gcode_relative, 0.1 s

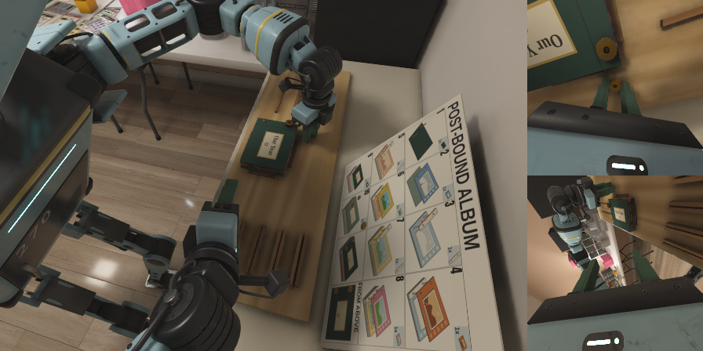R 472 41 1020, -13 90 -41, -1 -41 -91, 60. L 575 378 848, -1 1 -100, 55 84 0, 20. Camera 589 -180 1436, -15 56 -81, 98 21 -4

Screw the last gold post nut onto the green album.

T2 G91 G1 X0.0 Y0.0 Z7.0 A0.0 B0.0 C0.0 S0.0
